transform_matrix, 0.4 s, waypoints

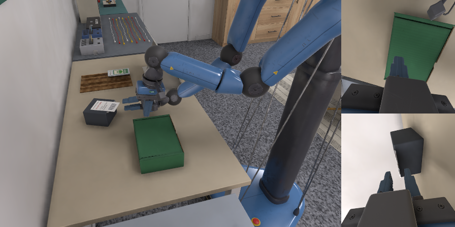R 651 -247 879, 98 -17 -10, -10 2 -99, 28. L 589 -31 971, 20 -7 -98, -98 3 -21, 0. Base. Camera 688 701 1492, -21 -78 -58, -96 26 -1
right matrix: -0.174 -0.098 0.980 0.651 -0.985 0.021 -0.173 -0.247 -0.003 -0.995 -0.100 0.879; gripper: 0.028
left matrix: -0.042 -0.978 0.204 0.589 -0.997 0.028 -0.072 -0.031 0.065 -0.206 -0.976 0.971; gripper: 0.000
base: 0.000 0.000 0.000

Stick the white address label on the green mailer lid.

right matrix: -0.174 -0.101 0.980 0.693 -0.985 0.020 -0.173 -0.252 -0.003 -0.995 -0.103 0.874
left matrix: -0.042 -0.978 0.203 0.590 -0.997 0.028 -0.072 -0.032 0.065 -0.206 -0.976 0.971
